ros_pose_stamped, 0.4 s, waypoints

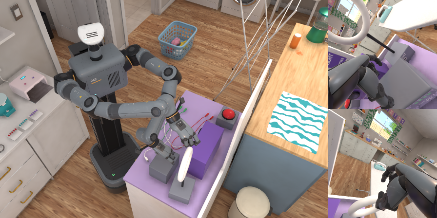R 738 130 1331, 22 11 -97, 97 6 23, 16, tips 17 24 108, 26 69 109, 6 44 75, -13 40 67. L 598 96 1015, -7 26 -96, -91 -42 -4, 69, tips 16 7 121, 29 -103 116, 6 -55 99, -13 -41 82. Base. Camera 1238 -350 2421, -52 35 -78, 55 83 1
right_pose: {position: {x: 0.7379, y: 0.1297, z: 1.3313}, orientation: {x: 0.675, y: 0.727, z: 0.114, w: 0.044}}
right_gripper: {position: 0.0157}
right_thumb: {thumb_x: 0.0174, thumb_y: 0.0241, thumb_z: 0.1077}
right_index: {index_x: 0.0259, index_y: 0.0686, index_z: 0.1090}
right_middle: {middle_x: 0.0056, middle_y: 0.0440, middle_z: 0.0751}
right_ring: {ring_x: -0.0131, ring_y: 0.0405, ring_z: 0.0670}
left_pose: {position: {x: 0.5979, y: 0.0962, z: 1.0154}, orientation: {x: -0.835, y: 0.533, z: 0.102, w: 0.091}}
left_gripper: {position: 0.0692}
left_thumb: {thumb_x: 0.0161, thumb_y: 0.0066, thumb_z: 0.1207}
left_index: {index_x: 0.0289, index_y: -0.1026, index_z: 0.1163}
left_middle: {middle_x: 0.0056, middle_y: -0.0555, middle_z: 0.0994}
left_ring: {ring_x: -0.0128, ring_y: -0.0408, ring_z: 0.0825}
base: {forward: 0.0000, left: 0.0000, turn_left: 0.000}

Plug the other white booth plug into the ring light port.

right_pose: {position: {x: 0.7379, y: 0.1295, z: 1.3313}, orientation: {x: 0.675, y: 0.727, z: 0.114, w: 0.044}}
right_gripper: {position: 0.0160}
right_thumb: {thumb_x: 0.0172, thumb_y: 0.0246, thumb_z: 0.1078}
right_index: {index_x: 0.0259, index_y: 0.0687, index_z: 0.1091}
right_middle: {middle_x: 0.0056, middle_y: 0.0440, middle_z: 0.0754}
right_ring: {ring_x: -0.0131, ring_y: 0.0405, ring_z: 0.0674}
left_pose: {position: {x: 0.5979, y: 0.0960, z: 1.0154}, orientation: {x: -0.839, y: 0.528, z: 0.099, w: 0.089}}
left_gripper: {position: 0.0960}
left_thumb: {thumb_x: 0.0171, thumb_y: 0.0366, thumb_z: 0.1067}
left_index: {index_x: 0.0313, index_y: -0.1301, index_z: 0.1059}
left_middle: {middle_x: 0.0056, middle_y: -0.1305, middle_z: 0.1075}
left_ring: {ring_x: -0.0208, ring_y: -0.1298, ring_z: 0.1045}
